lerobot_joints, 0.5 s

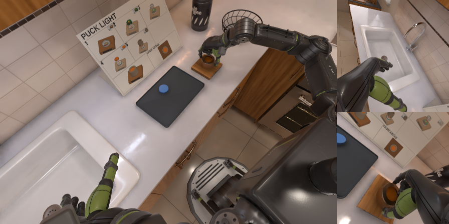R joints 80 51 -66 104 65 -79 38, 542 -214 56, -1 -1 -100, 98 20 -1, 45, tips 16 5 124, 15 88 125, 7 43 74, -10 40 66, -22 40 58. L joints 42 130 12 125 -73 89 -36, 304 374 351, 80 -19 -56, -1 -95 32, 96, tips 15 12 123, 21 -106 124, 4 -106 125, -13 -107 122, -28 -104 102. Torso joints 351. Base. Camera 183 267 684, 38 -24 -90, -62 -78 -5
{"right_j1.pos": 80.0, "right_j2.pos": 50.8, "right_j3.pos": -65.9, "right_j4.pos": 103.7, "right_j5.pos": 64.7, "right_j6.pos": -78.7, "right_j7.pos": 38.1, "right_grip.pos": 47, "right_thumb_x.pos": 15.6, "right_thumb_y.pos": 5.3, "right_thumb_z.pos": 124.3, "right_index_x.pos": 15.1, "right_index_y.pos": 87.8, "right_index_z.pos": 125.4, "right_middle_x.pos": 6.6, "right_middle_y.pos": 43.4, "right_middle_z.pos": 74.4, "right_ring_x.pos": -9.9, "right_ring_y.pos": 40.3, "right_ring_z.pos": 65.9, "right_little_x.pos": -21.7, "right_little_y.pos": 39.6, "right_little_z.pos": 58.4, "left_j1.pos": 41.5, "left_j2.pos": 129.6, "left_j3.pos": 12.5, "left_j4.pos": 125.1, "left_j5.pos": -72.7, "left_j6.pos": 88.7, "left_j7.pos": -35.5, "left_grip.pos": 100, "left_thumb_x.pos": 15.0, "left_thumb_y.pos": 12.0, "left_thumb_z.pos": 123.1, "left_index_x.pos": 21.1, "left_index_y.pos": -105.6, "left_index_z.pos": 124.2, "left_middle_x.pos": 4.0, "left_middle_y.pos": -106.2, "left_middle_z.pos": 125.3, "left_ring_x.pos": -12.6, "left_ring_y.pos": -106.9, "left_ring_z.pos": 121.5, "left_little_x.pos": -28.1, "left_little_y.pos": -104.4, "left_little_z.pos": 102.2, "t1.pos": 350.8, "forward.pos": 0.0, "left.pos": 0.0, "turn_left.pos": 0.0}

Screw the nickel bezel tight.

{"right_j1.pos": 77.6, "right_j2.pos": 47.1, "right_j3.pos": -59.2, "right_j4.pos": 82.5, "right_j5.pos": 98.9, "right_j6.pos": -79.1, "right_j7.pos": -33.7, "right_grip.pos": 47, "right_thumb_x.pos": 15.5, "right_thumb_y.pos": 5.4, "right_thumb_z.pos": 124.3, "right_index_x.pos": 15.1, "right_index_y.pos": 87.6, "right_index_z.pos": 125.5, "right_middle_x.pos": 6.6, "right_middle_y.pos": 43.4, "right_middle_z.pos": 74.5, "right_ring_x.pos": -10.0, "right_ring_y.pos": 40.4, "right_ring_z.pos": 65.6, "right_little_x.pos": -21.7, "right_little_y.pos": 39.7, "right_little_z.pos": 58.7, "left_j1.pos": 41.5, "left_j2.pos": 129.6, "left_j3.pos": 12.5, "left_j4.pos": 125.1, "left_j5.pos": -72.7, "left_j6.pos": 88.7, "left_j7.pos": -35.5, "left_grip.pos": 100, "left_thumb_x.pos": 15.0, "left_thumb_y.pos": 11.9, "left_thumb_z.pos": 123.1, "left_index_x.pos": 21.1, "left_index_y.pos": -105.6, "left_index_z.pos": 124.2, "left_middle_x.pos": 3.9, "left_middle_y.pos": -106.2, "left_middle_z.pos": 125.3, "left_ring_x.pos": -12.6, "left_ring_y.pos": -106.9, "left_ring_z.pos": 121.5, "left_little_x.pos": -28.1, "left_little_y.pos": -104.4, "left_little_z.pos": 102.2, "t1.pos": 350.8, "forward.pos": 0.0, "left.pos": 0.0, "turn_left.pos": 0.0}
